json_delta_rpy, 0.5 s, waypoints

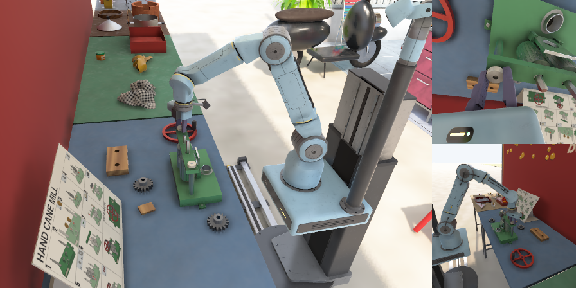R 514 -145 967, 2 0 -100, -44 90 -1, 26. Base. Camera 690 934 1650, -23 -79 -57, -97 24 5

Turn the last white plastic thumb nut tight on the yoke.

{"arm": {"position": {"x": 12.8, "y": -1.7, "z": -0.1}, "rotation": {"roll": 0.9, "pitch": 0.1, "yaw": -62.7}, "grip": 0.23}, "base": {"forward": 0.0, "left": 0.2, "turn_left": 0.0}}
